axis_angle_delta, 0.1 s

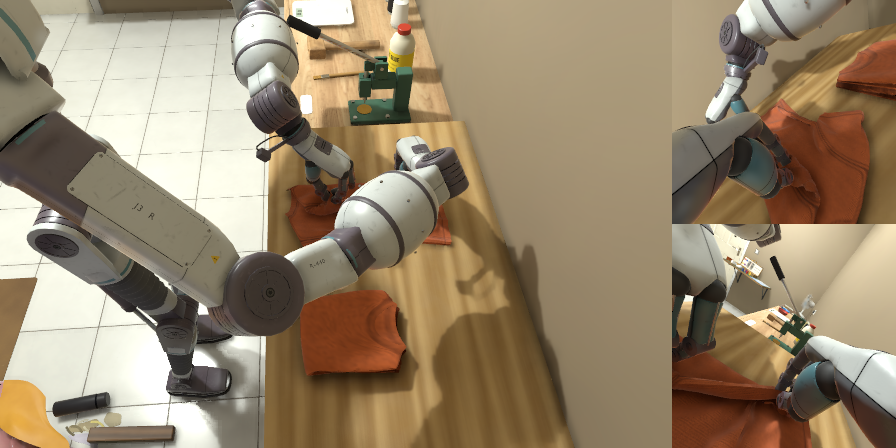R 657 68 42, -1 26 -97, -3 97 26, 0, tips 21 53 151, 31 68 154, 6 66 153. L 474 16 48, 0 0 -100, -97 24 0, 0, tips 24 -51 152, 30 -71 154, 6 -67 153. Base. Camera 438 -731 922, 4 60 -80, 100 -7 0

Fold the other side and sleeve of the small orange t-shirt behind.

right position: 0.0 -0.2 -0.2; rotation: -0.25 -0.09 -0.96 0.1; thumb: 0.3 2.3 -1.0; index: -0.2 -1.9 -0.8; middle: 0.1 -0.5 -0.2
left position: 0.0 -0.1 -0.7; rotation: -0.05 0.44 -0.89 1.1; thumb: 0.2 -2.6 -1.1; index: -0.2 1.9 -0.8; middle: 0.1 0.6 -0.3
base: 0.0 0.0 0.0
